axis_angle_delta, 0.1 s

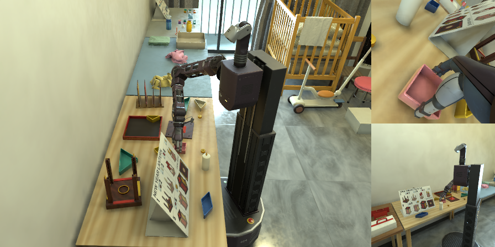R 326 -97 31, 0 0 -100, 42 91 0, 70, tips 13 -2 105, 20 82 106, 5 79 105, -8 34 53, -18 33 48. Base. Camera 820 1214 1226, -30 -75 -59, -93 36 2

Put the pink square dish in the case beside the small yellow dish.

position: 0.0 0.0 0.3; gripper: 5.5; thumb: 0.0 1.2 0.2; index: 0.0 -0.4 0.1; middle: 0.0 -1.1 -0.1; ring: 0.0 0.0 -0.1; little: 0.1 0.0 -0.1
